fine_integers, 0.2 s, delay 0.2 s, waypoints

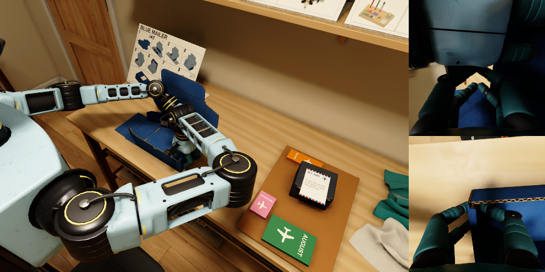R 456 -107 32, 0 0 -100, 4 100 0, 8, tips 19 -15 130, 19 10 129, -19 11 129, -19 -13 129. L 531 -112 109, 4 -82 -57, -3 57 -82, 0, tips 19 6 132, 19 -7 132, -19 -5 131, -19 9 131. Base. Camera 41 -485 743, 57 40 -72, 59 -81 2
45628,-10678,3180,691,31399,17,809,1870,-1478,12974,1857,951,12880,-1857,1113,12921,-1857,-1251,12924,53118,-11209,10852,-672,27698,-14400,0,1884,593,13161,1857,-684,13206,-1857,-475,13149,-1857,856,13125,0,0,0

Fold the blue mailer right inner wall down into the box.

45630,-10659,3032,279,31415,22,448,1870,-1384,12980,1857,843,12872,-1857,710,12747,-1857,-927,12824,53161,-10930,10252,-1034,27592,-14346,72,1884,116,12968,1857,77,12915,-1857,81,12881,-1857,383,12870,9,32,1
